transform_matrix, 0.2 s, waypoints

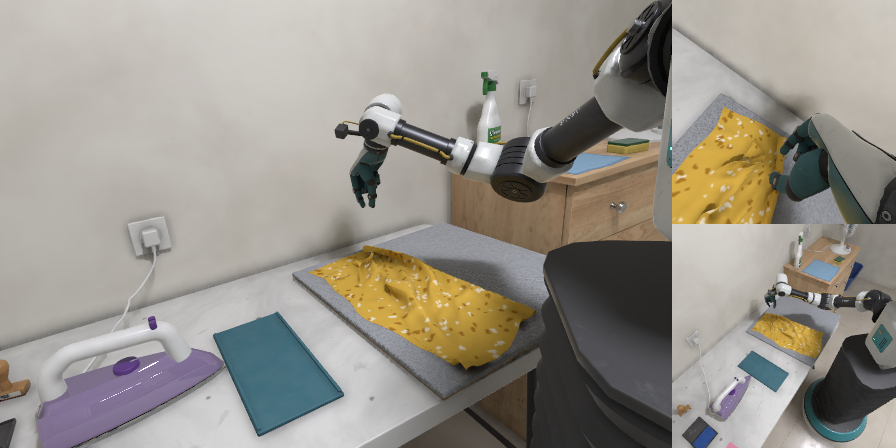R 481 -551 203, -12 19 -97, 69 -69 -22, 15, tips 15 25 124, 15 68 125, 7 44 74, -10 40 66, -22 39 59. Camera 255 386 491, 30 -90 -33, -95 -28 -9
matrix: 0.715 0.687 -0.125 0.481 0.697 -0.692 0.188 -0.551 0.043 -0.222 -0.974 0.203; gripper: 0.015; thumb: 0.015 0.025 0.124; index: 0.015 0.068 0.125; middle: 0.007 0.044 0.074; ring: -0.010 0.040 0.066; little: -0.022 0.039 0.059

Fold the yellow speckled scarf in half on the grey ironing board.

matrix: 0.719 0.683 -0.125 0.481 0.694 -0.696 0.186 -0.552 0.040 -0.220 -0.975 0.161; gripper: 0.016; middle: 0.007 0.043 0.074; little: -0.021 0.039 0.059
